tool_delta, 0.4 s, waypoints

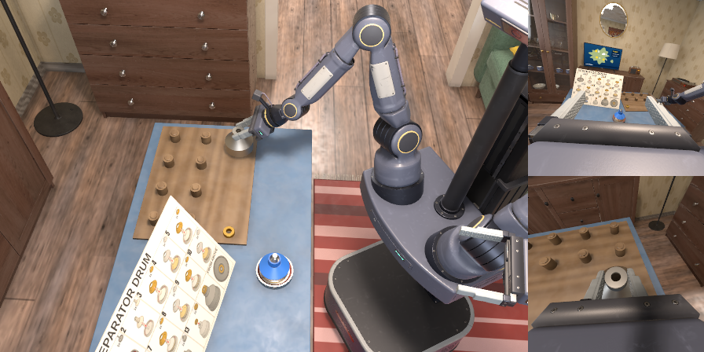R -85 1120 1073, -78 61 15, 19 0 98, 40. L 369 801 438, -96 7 27, 26 -8 96, 110. Base. Camera 1213, 0 78 62, 100 0 0

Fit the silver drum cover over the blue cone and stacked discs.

R546479451506500494489 L500500499
